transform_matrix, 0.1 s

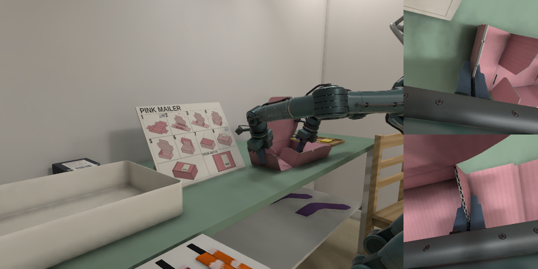R 514 -40 18, 38 -4 -92, -11 -99 -1, 2. L 533 284 40, 9 -44 -89, -10 -90 43, 3. Base. Camera 0 1288 331, 64 -75 -17, -76 -65 0
right matrix: 0.918 -0.111 0.381 0.514 -0.105 -0.994 -0.036 -0.040 0.382 -0.007 -0.924 0.018; gripper: 0.002
left matrix: 0.991 -0.105 0.089 0.533 -0.055 -0.897 -0.439 0.284 0.126 0.430 -0.894 0.040; gripper: 0.003
base: 0.000 0.000 0.000

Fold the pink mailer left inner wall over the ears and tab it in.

right matrix: 0.922 -0.108 0.372 0.516 -0.102 -0.994 -0.036 -0.041 0.374 -0.005 -0.927 0.003; gripper: 0.000
left matrix: 0.991 -0.104 0.086 0.535 -0.055 -0.894 -0.446 0.281 0.123 0.437 -0.891 0.046; gripper: 0.005
